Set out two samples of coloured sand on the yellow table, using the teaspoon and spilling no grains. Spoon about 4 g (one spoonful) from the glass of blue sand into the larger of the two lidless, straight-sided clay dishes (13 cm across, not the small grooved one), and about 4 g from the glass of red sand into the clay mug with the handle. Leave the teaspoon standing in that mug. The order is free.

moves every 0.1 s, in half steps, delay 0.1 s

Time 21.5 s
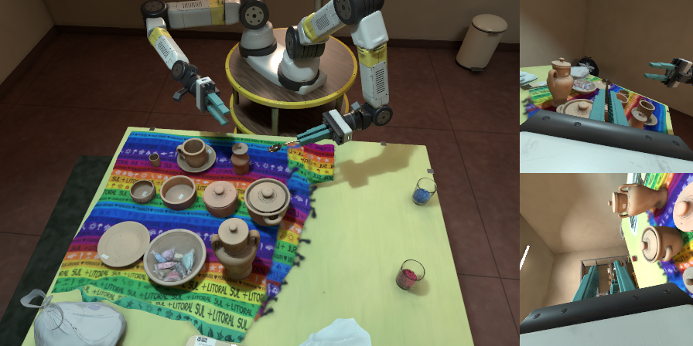C550 R464699475556506418486599498033e391681611 L531707455410516461460501592009e564616501

R411494554498512501500e496464582 L603490524512474479500
R411494554500514500500e501472582 L603486522512472479500
R408496553500516500500 L600484521512472481500
R407496551500516500500 L599482517512472481500
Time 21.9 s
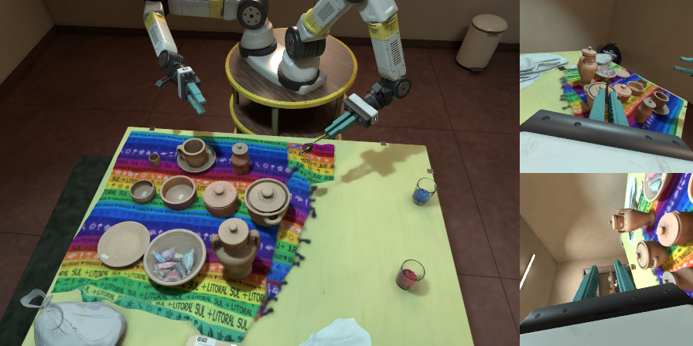C550 R444698486547506412485599499033e391675630 L554705460423533445442500581009e565607515

R407496551500518500500 L596482516514472480500
R407496551500520500500 L598480513517472482500
R407496551500520500500 L597480511518472483500
R405494550500520500500 L596480509516472486500
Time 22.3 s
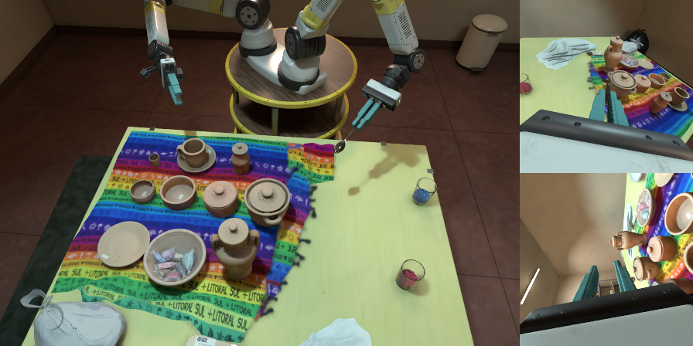C550 R425697496536506407486599501033e393672643 L573701463439548437428500569009e563601524

R405494550500522500500 L596482507518472485500
R405496550500524500500 L594482504518472485500
R404496548498524501500 L596484501519472487500
R404496548498524501500 L595492499521472488500
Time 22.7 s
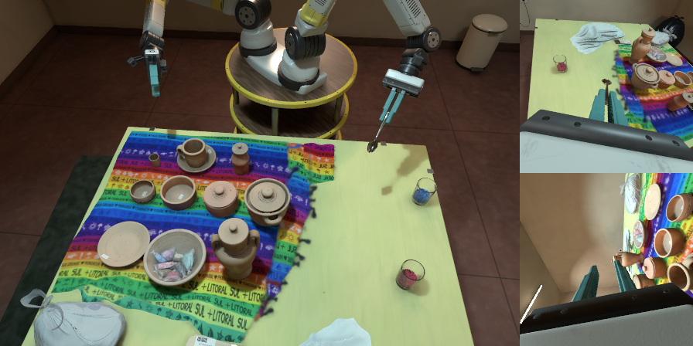C550 R401696508517506402486599504033e398672660 L596697464462565434413500550009e561597533

R404496548500524500500 L596500497521470488500
R406496547500526500500 L597508494520470489500
R413496542500524500500 L597520494520472491500
R426496538500520500500 L597534492523472492500
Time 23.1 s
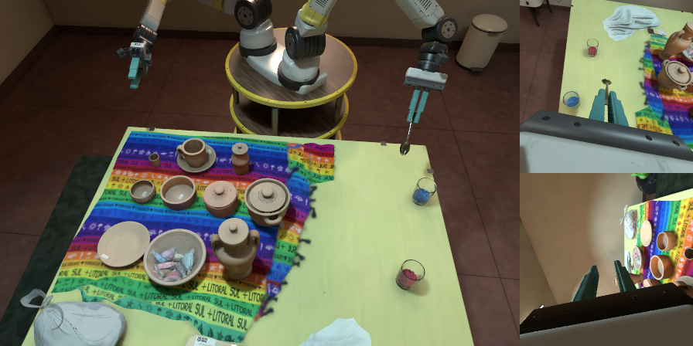C550 R380696518499506400487599506033e402675670 L618699463481577439405500530009e562598529

R446496527500516500500 L592550490521474495500
R464498519500512500500 L583566489518478496500
R480498511 L564576491514482497500
L543578496509488497500
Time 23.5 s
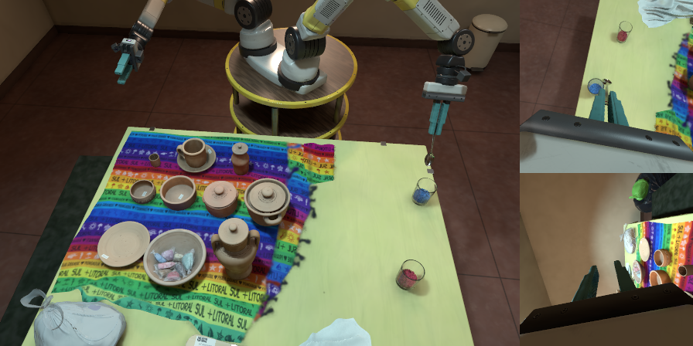C550 R371695523490506401487599508033e404677673 L635712460493586449401499513009e569608514

R501498502500502500500 L523566499504494499500
L509550501502496499500
L503532501
R503500501
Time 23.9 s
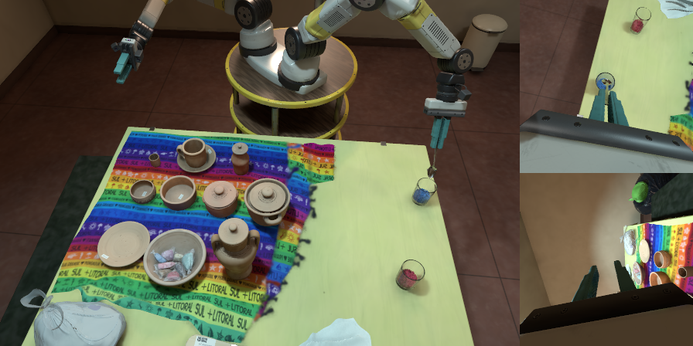C550 R371695523489507401488599508033e404678673 L638724460495587451400500510009e572614509

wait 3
L501500502
hold
hold
L501500502
R502498499
hold
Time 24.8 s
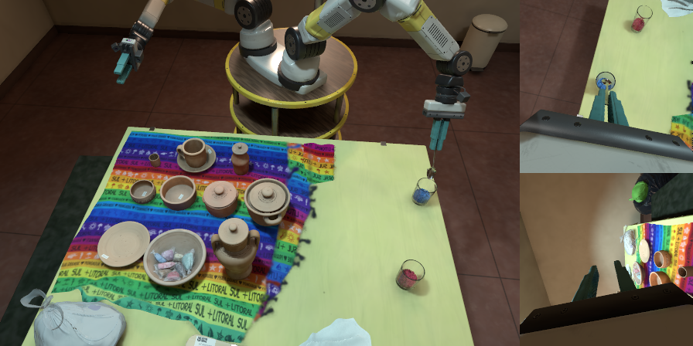C550 R371696522489506401488599508033e404678673 L638724460495587451400500510009e572614508

hold
L501520502504496501500
L500542500511494502500
R501500502 L501552496511496501500
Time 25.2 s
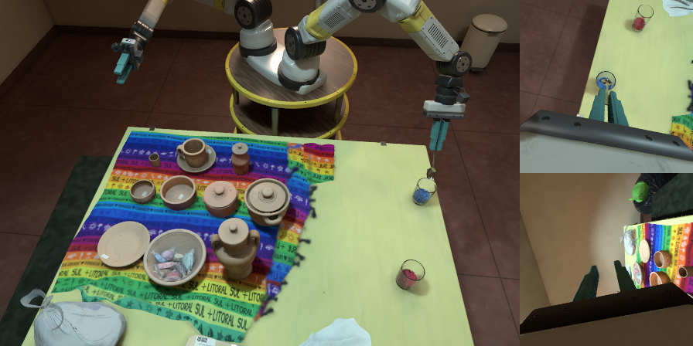C550 R371695522489506401488599508033e404678673 L638728460496588453400499508009e573616506

L501554496506498500500
L501554496
L502554495
L500544494
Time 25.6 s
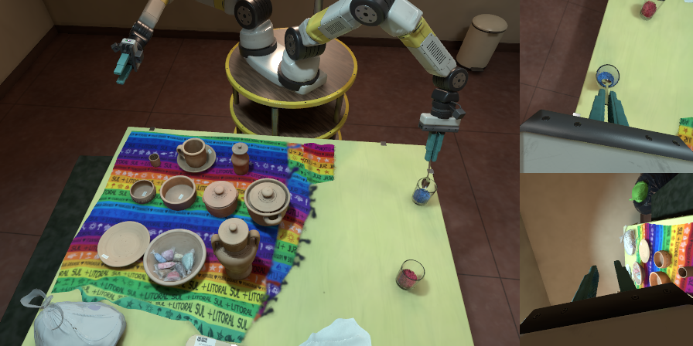C550 R371696522489506401488599508033e404678673 L638738458496590457400498507009e575621501

L499530492
L501520489
L500514487
L500510487496500499500
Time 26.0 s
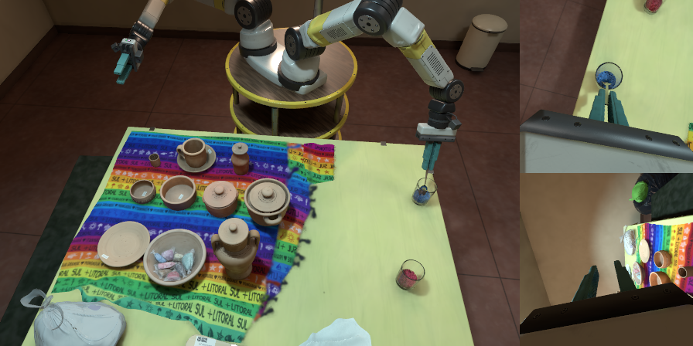C550 R371696522489506401488599508033e404678673 L638746456496590457400499506009e577626497

L499506490492500501500
L499508496488500502500
L501508502484502501500
L503504508482500502500
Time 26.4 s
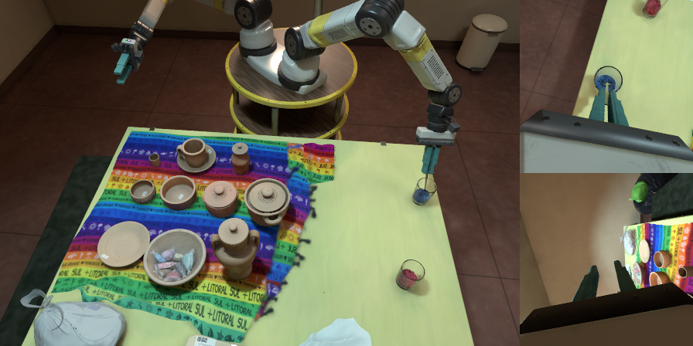C550 R371696522489506401488599508033e404678673 L638748454496588452400499507009e579627498

L502500512484500501500
L499494511484500501500
L502490512486500503500
L504488511488500502500
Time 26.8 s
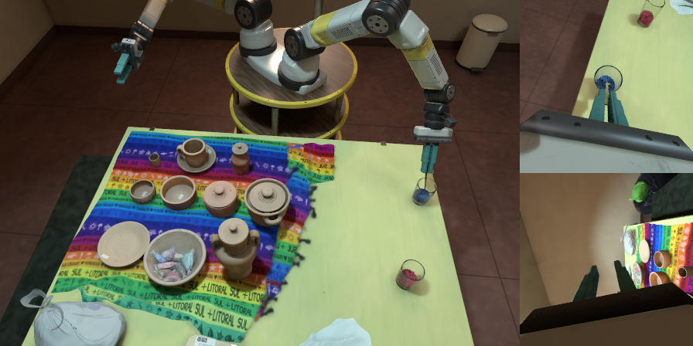C550 R371696522489506401488599508033e404678673 L638748456495580441400498507009e585627502

L502488512490500501500
L501486510490500501500
L502486512490500501500
L502492512484500501500
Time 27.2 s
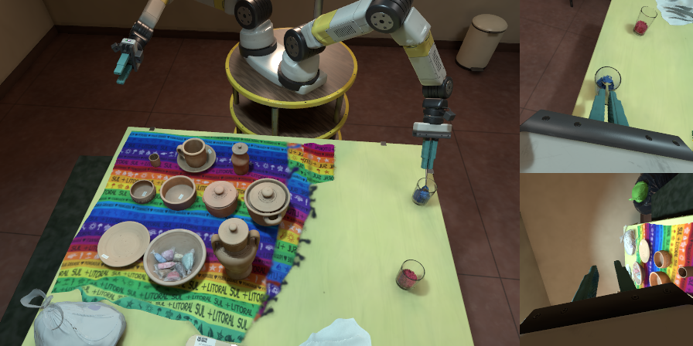C550 R371696522489506401488599508033e404678673 L638745458494575435400498507009e587626505

L500498513478500503500
L503504514473500503500
L503506516469500502500
L503504516467500503500
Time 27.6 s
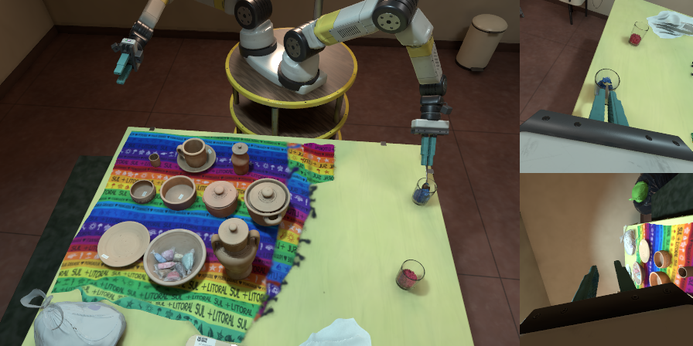C550 R371696522489506401488599508033e404678673 L638746461493563423400498507009e596632507

L501502516467502503500
L501500516465502503500
L503498514465500503500
L502494512468500505500
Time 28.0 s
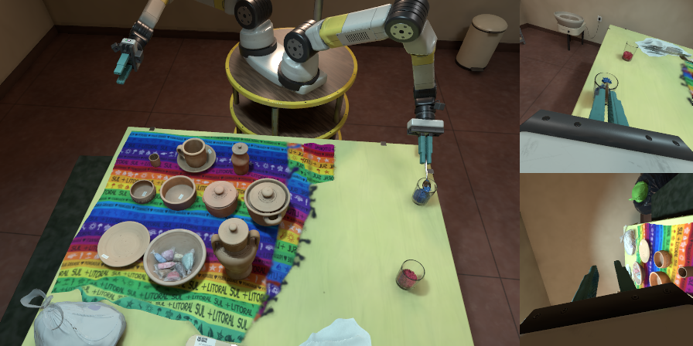C550 R371696522489506401488599508033e404678673 L639746463491544411400498509009e605639510

L501488510472500503500
L503488508473500503500
L502490506473500503500
L500496506475500502500
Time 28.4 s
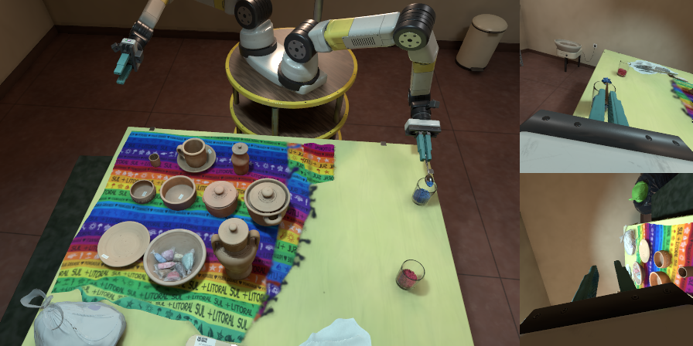C550 R371696522489506401488599508033e404678673 L639744465491520403400497509009e615651515

L500500506475500496500
L501502504481504464500
L501502502490506440500
L500500500499500490500
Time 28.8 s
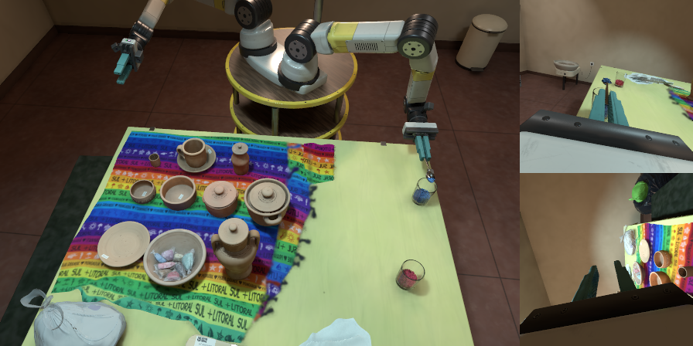C550 R371696522489506401488599508033e404678673 L639744466490507401402517511009e618658516

L501500502504496556500
L501500502508494586500
L503498501508494578500
L501498502502500512500
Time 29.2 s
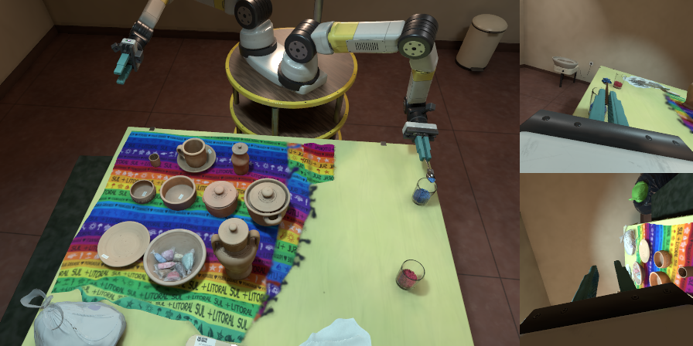C550 R371696522489506401488599508033e404678673 L639744466491507401401486508009e620657518

L501500502496504451500
L501500502495504453500
hold
L501498502499500498500
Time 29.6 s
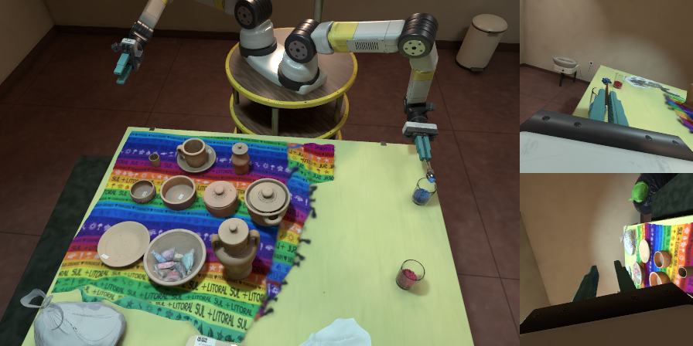C550 R371696522489506401488599508033e404678673 L639744466490507401400497509009e619657518

hold
hold
hold
L501488502
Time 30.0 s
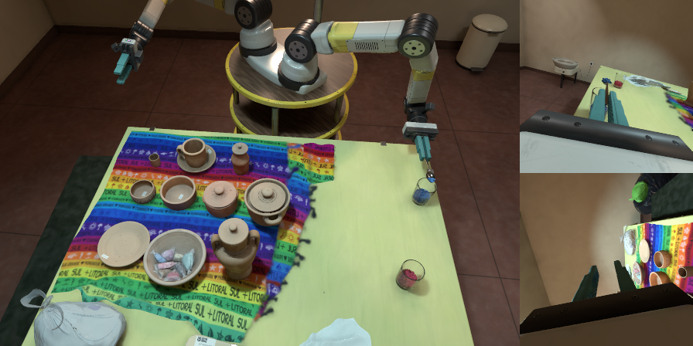C550 R371696522489506401488599508033e404678673 L639744466491507401400497509009e619657518

L496474501502502499500
L488462502502504499500
L477454501503506501500
L463448502503512501500
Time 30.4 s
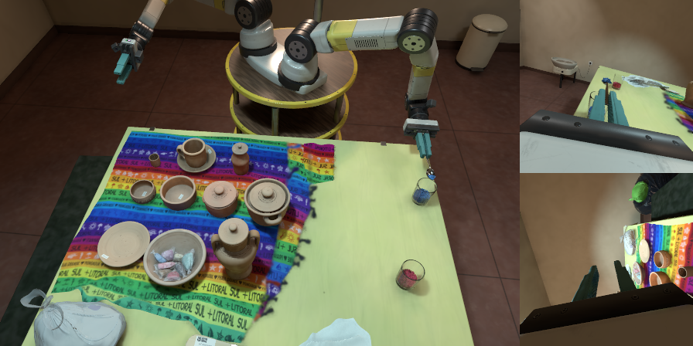C550 R371696522489507401488599508033e404678673 L637739466489508401401497511009e617652518

L442444503502520499500
L422446501502526499500
L406450498502528499500
L400458498502530499500
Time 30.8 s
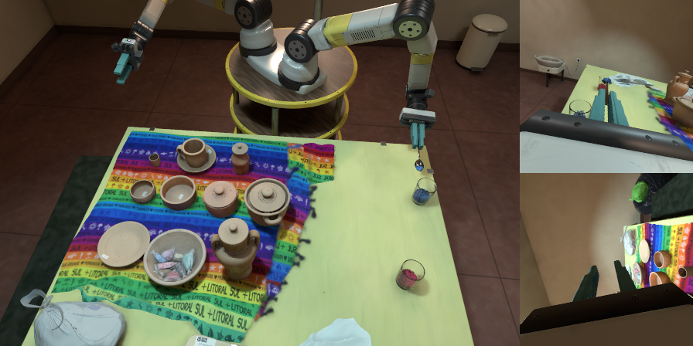C550 R371696522489507401488599508033e404678673 L622726466474511404403497526009e608637517

L396466498502534499500
L394474494500534500500
L392478493500534500500
L392482493500534500500
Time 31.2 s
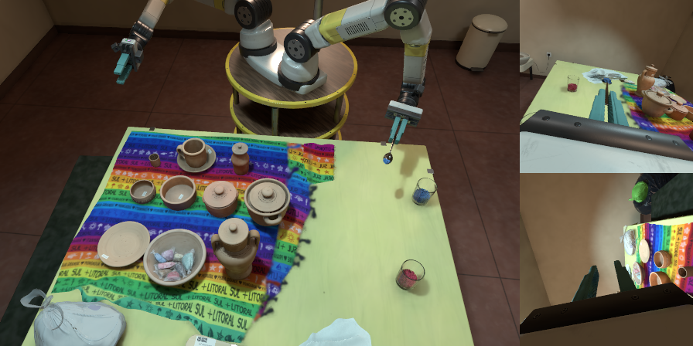C550 R371696522489507401488599508033e404678673 L602720465455512412411497545009e601631515

L394484492500532500500
L393488490500532500500
L392490488500532500500
L394494488500532500500
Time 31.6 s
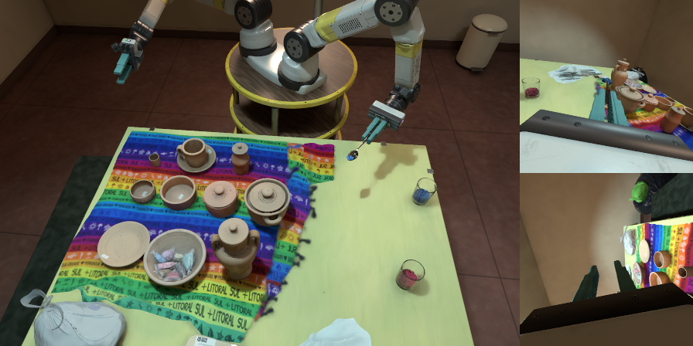C550 R371696522489507401488599508033e404678673 L575716462432513428427497568009e591625509

L396496487500530500500
L396496487500530500500
L396498487500528500500
L397498484500528500500
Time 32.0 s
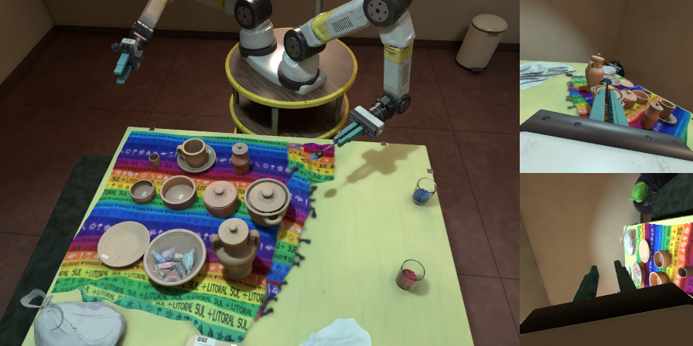C550 R371696522489507401488599508033e404678673 L551715459417513445445497583009e582623504

L397498484500528500500
L397500484500528500500
L397498484500526500500
L399498484500526500500
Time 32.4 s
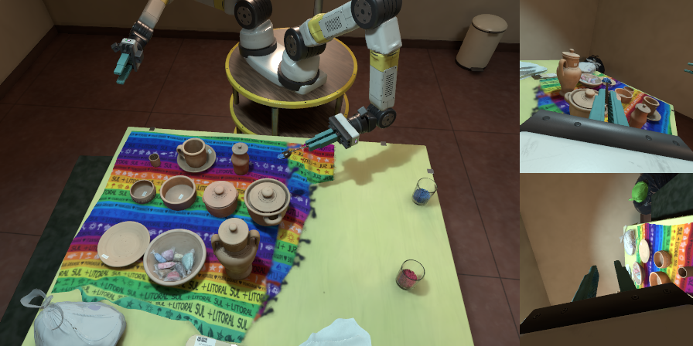C550 R371696522489507401488599508033e404678673 L527716455407513464464497593009e572623498

L401498483500526500500
L399498484500526500500
L399500484500524500500
L401498483498524501500
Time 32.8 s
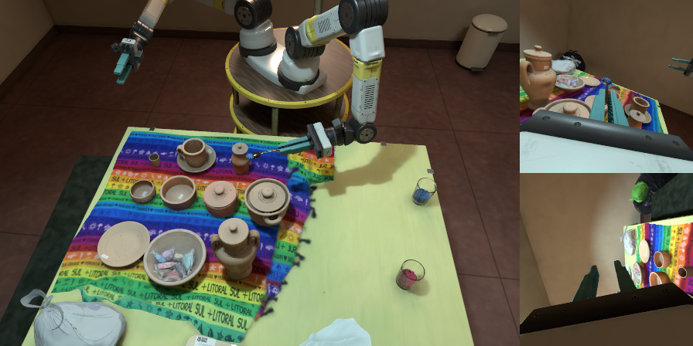C550 R371696522489507401488599508033e404678673 L505716451402513484483497599009e562625492

L401498483498524501500
L400500486500524500500
L402500485500522500500
L401502483500522500500
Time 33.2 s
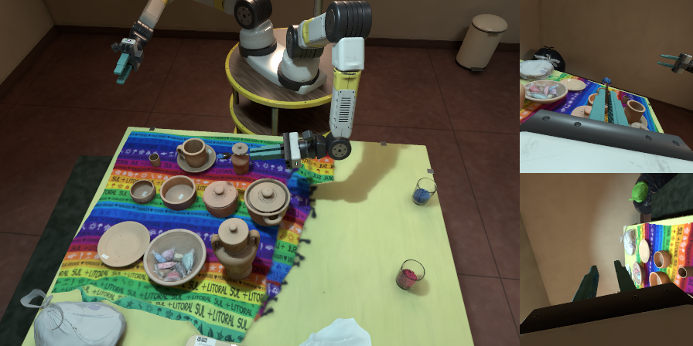C550 R371696522489507401488599508033e404678673 L482716447401513503503497600009e552630485

L401504483500522500500
L402506485500522500500
L404510486499522498500
L404514486499520496500
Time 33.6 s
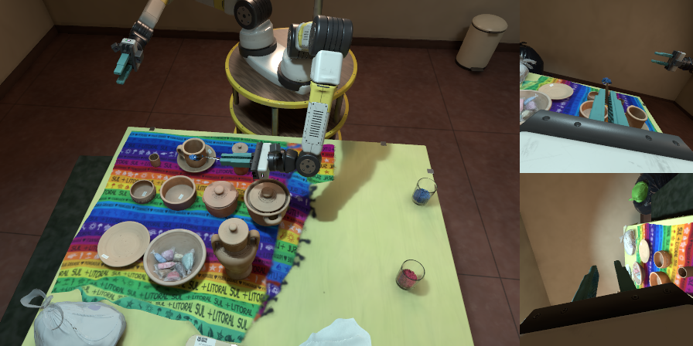C550 R371696522489507401488599508033e404678673 L462717444403513519518497598009e543636480

L407518488497520492500
L427530489495516487500
L449542494492510484500
L474544498492504482500
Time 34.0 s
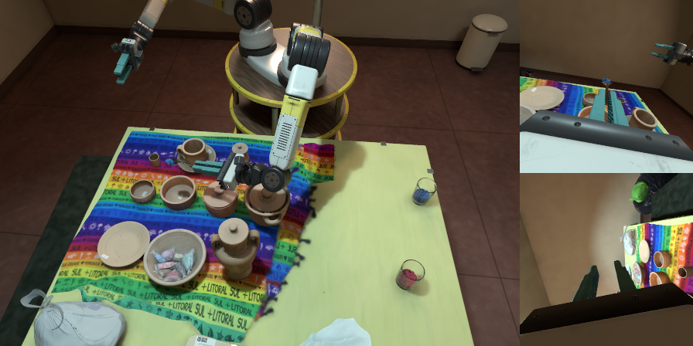C550 R371696522489507401488599508033e404678673 L442722441408520534534497594009e529645475

L492542501494500483500
L501532502495498487500
R503498501 L501524502495500491500
L501512502496500495500
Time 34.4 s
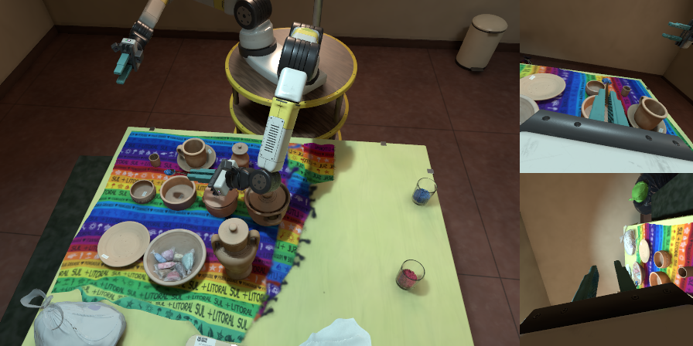C550 R371696522489506401488599508033e404678674 L439732441412533534535497594009e523647475

hold
hold
hold
hold
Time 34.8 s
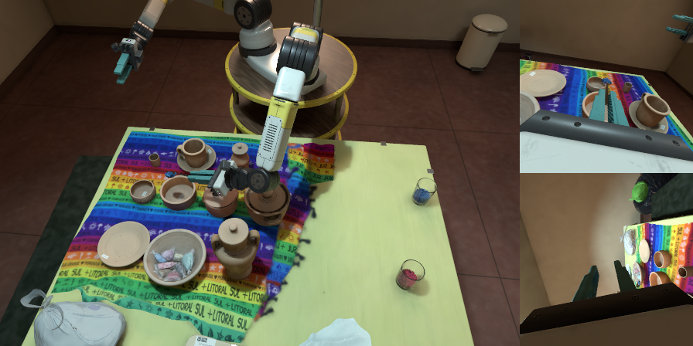C550 R371696522489506401488599508033e404678674 L439733441412535533535498594009e523647475

hold
L503496501
hold
hold
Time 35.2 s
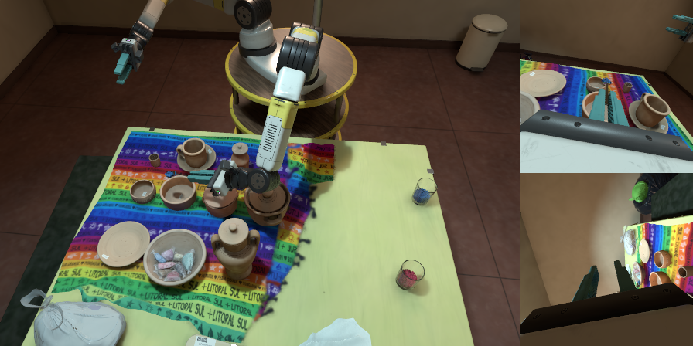C550 R371696522489506401488599508033e404678673 L439733441412535533535498594009e523647475

hold
L512504504
L520510508501500497500
L513514508498500488500
